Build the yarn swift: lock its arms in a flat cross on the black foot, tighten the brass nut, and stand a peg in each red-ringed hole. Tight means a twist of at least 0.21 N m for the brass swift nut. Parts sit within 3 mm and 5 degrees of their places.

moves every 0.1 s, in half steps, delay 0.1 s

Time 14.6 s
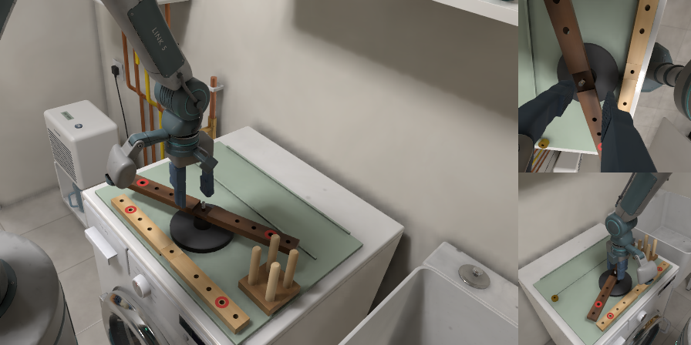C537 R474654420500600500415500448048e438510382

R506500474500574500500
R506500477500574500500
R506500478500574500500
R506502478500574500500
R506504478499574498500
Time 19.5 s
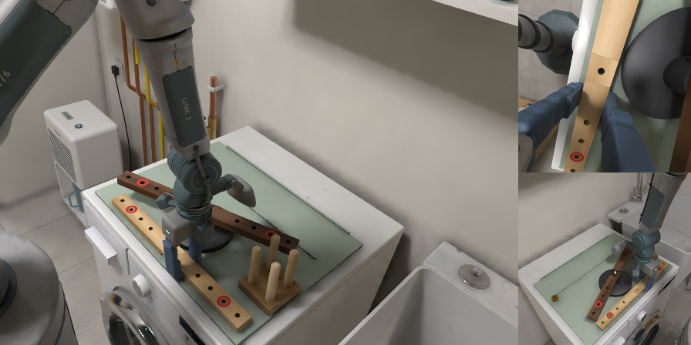C537 R482677398500600500572500570035e458521381

R494468501500490500500
R494462501500486500500
R496456500500488500500
R496450500
R497444499
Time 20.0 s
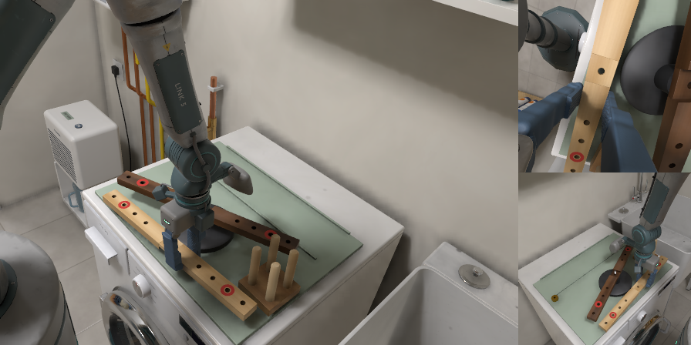C537 R482669398500600499565500576035e452516378

R497442499
R497450499
R497460499
R497476499
hold
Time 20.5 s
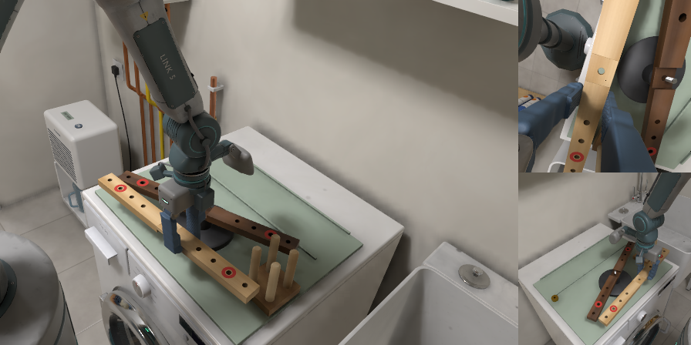C537 R481657398500600499565500576035e443509372

hold
hold
hold
hold
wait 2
R500482504501516502500
